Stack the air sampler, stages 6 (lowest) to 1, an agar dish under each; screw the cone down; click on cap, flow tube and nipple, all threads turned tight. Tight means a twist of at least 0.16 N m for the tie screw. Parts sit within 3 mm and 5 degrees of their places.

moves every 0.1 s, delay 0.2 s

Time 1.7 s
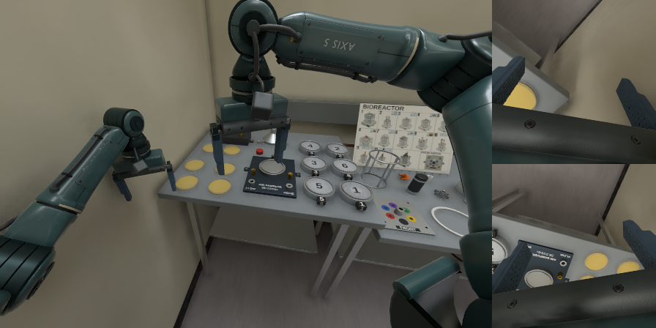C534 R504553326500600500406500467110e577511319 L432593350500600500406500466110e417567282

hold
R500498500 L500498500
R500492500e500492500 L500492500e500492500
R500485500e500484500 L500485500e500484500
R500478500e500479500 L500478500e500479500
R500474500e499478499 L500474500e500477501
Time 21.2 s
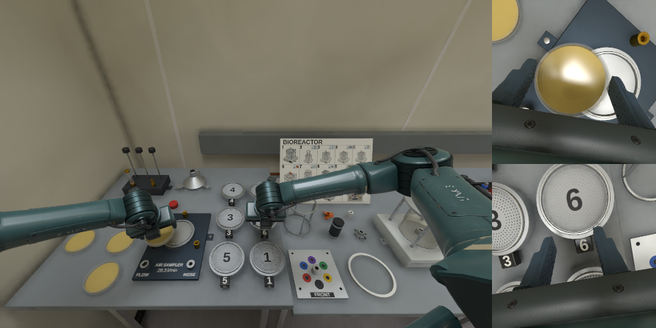C534 R516629352500592539600500499045e586554323 L429627345481590539590500544085e394548272

L501500501
L506500503
L512501506
L519502509499500500500
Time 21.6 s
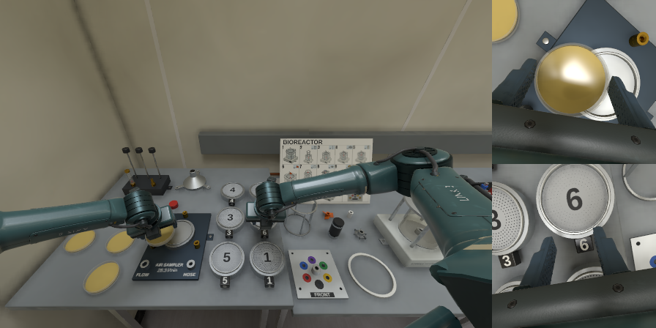C534 R516629352500592539600500499045e586554323 L430627346481590539590500544085e394548272

R501501499 L524503512
R503506496 L521506510500500499500
R505512492 L515508507
R505521492500499500500 L507508503
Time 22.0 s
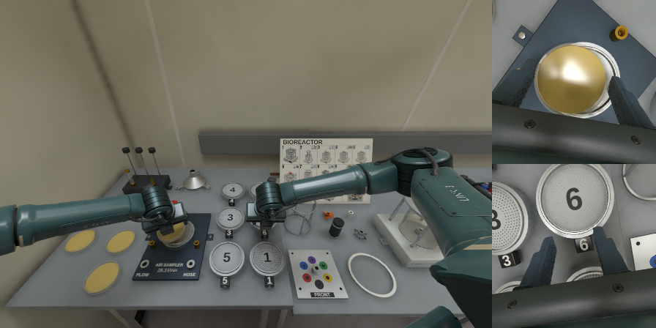C534 R516629352500592539600500499045e586554323 L438628350482590539590500543085e400550277

R504528493 L502507501
R502526496 L500506500
R500518499 L500504500
R500509500
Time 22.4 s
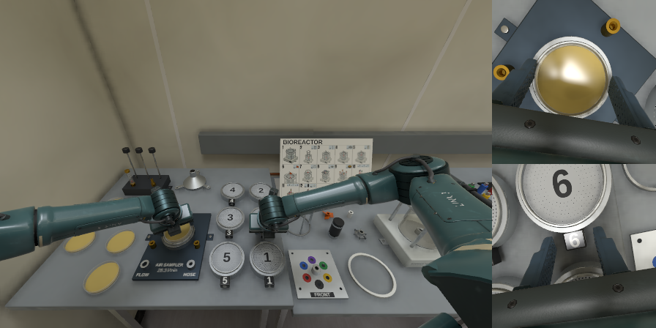C534 R518639348500592539600500500045e586558322 L441632351482590539590499544085e404553279

hold
hold
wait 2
R500500500500500500470 L500501500500500500511
hold
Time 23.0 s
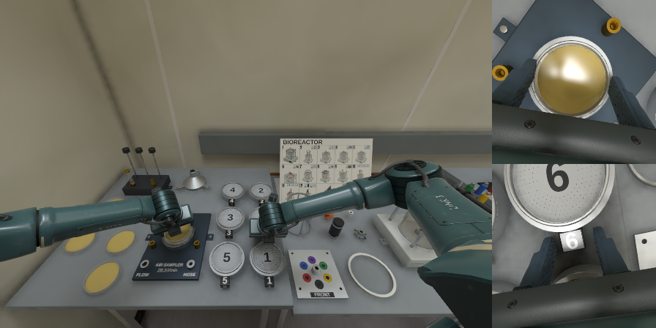C534 R518642348500592539600500500045e586560322 L441632351482590539590499544085e404553279

hold
hold
hold
hold
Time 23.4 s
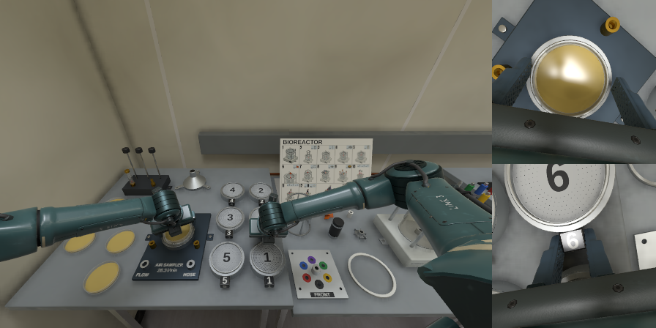C534 R518642348500592539600500500026e586560321 L441632351482590539590499543096e404553279

R500498500 L500499500
R500490500 L500491500
R499479501 L497483498500500500504
R498465500 L485481489
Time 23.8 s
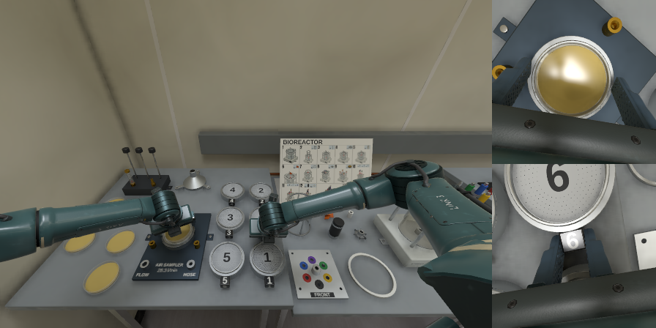C534 R518642348500592539600500500025e586560321 L441632351482590539590499544096e404553279

R494455499e503479503 L471484479e471484480
R477461496e486484510 L462488473e466485473
R459475493e466494516 L459493471e466489468
R448489491500499500500e452501517 L458497470
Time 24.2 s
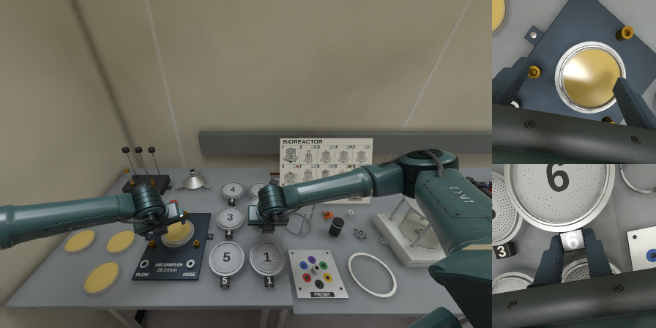C534 R516626348500592539600500500025e587554322 L432624345482590539590499544100e396547274

R445497490e447505514 L458500470
R446503489e446507510 L458504470
R446506490 L459508470
R448510491 L461512472500500501500
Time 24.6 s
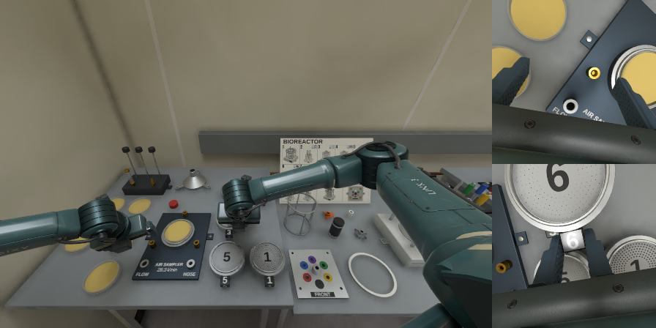C534 R494622344500592539600500501025e569553328 L415623332482590539590499543100e382543259

R453511491 L465513475
R466509493 L474510481
R478507496500500501500 L483506488
R489504499 L492503494
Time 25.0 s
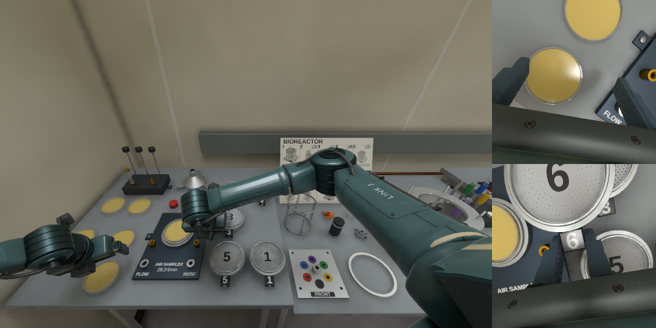C534 R473626341500592539600499501025e547558329 L398628320481590539590500543100e374545243

hold
R500499500
hold
R499499500
R493500498
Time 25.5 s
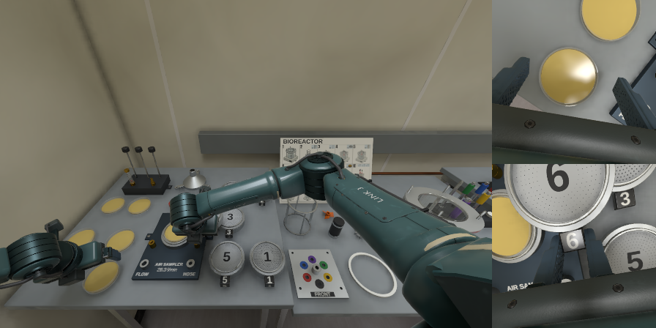C534 R469628340499592538600500501025e541560328 L395629318481590539590500543100e372545239

R485500494
R474500490
R464501487501500500500
R458502485
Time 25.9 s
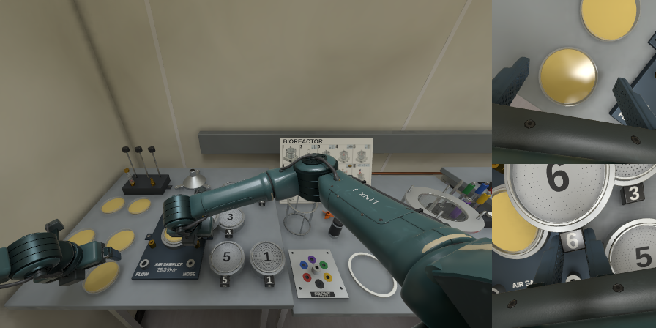C534 R464628338499592539600500501025e538560327 L395629318481590539590500543100e372545239

R459502486 L500501500
R470506490 L499506499
R483511494 L499511499e501501503
R493512497 L499517500
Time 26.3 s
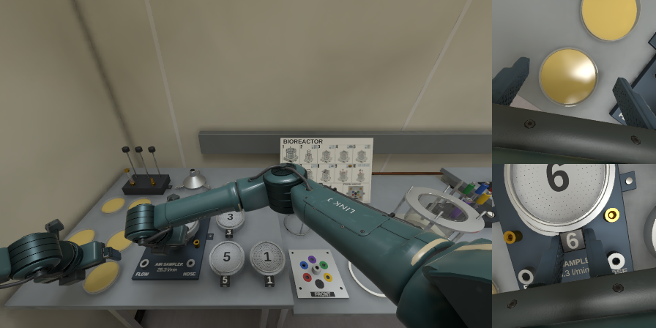C534 R448629333500592539600500501025e522562321 L395629318481590539590500543100e372545239

R498508499 L500520500
R500505500 L500519499
R500504499 L499512500
L500506500
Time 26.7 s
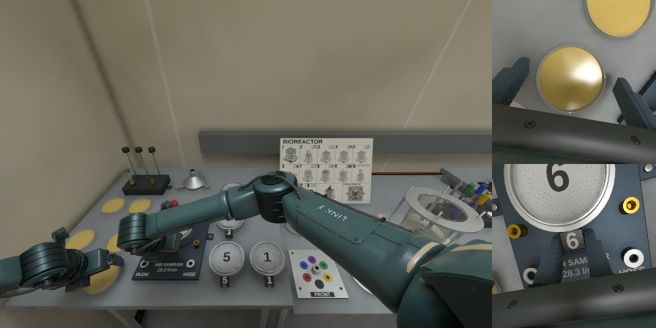C534 R444634332499592540600500501025e517565318 L395637318481590539590500543100e373548241

hold
hold
hold
R501501499499500500517 L500500500500500500483
hold
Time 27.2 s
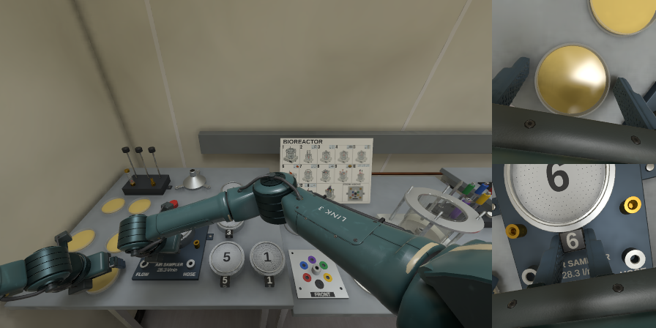C534 R444634332499592540600500501025e517565318 L395639318481590539590500543100e373550241

R500500500
hold
hold
hold
